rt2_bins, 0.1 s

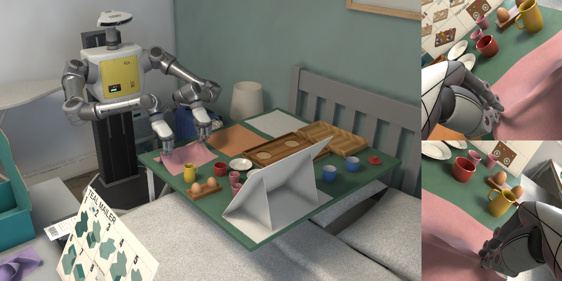R 729 -44 64, -3 0 -100, 100 -1 -3, 0, tips 18 45 135, 26 54 136, 4 52 135, -11 51 132. L 705 145 64, -5 0 -100, -100 0 5, 0, tips 19 -54 130, 28 -62 136, 5 -59 135, -11 -54 132. Base. Camera 2192 -778 978, -74 49 -47, 55 83 -1

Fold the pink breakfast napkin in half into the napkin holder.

0 128 128 130 128 128 128 255 128 128 128 128 128 128 128 128 128 128 128 128 128 128 130 128 128 128 255 128 128 128 128 128 128 128 128 128 128 128 128 128 128 128
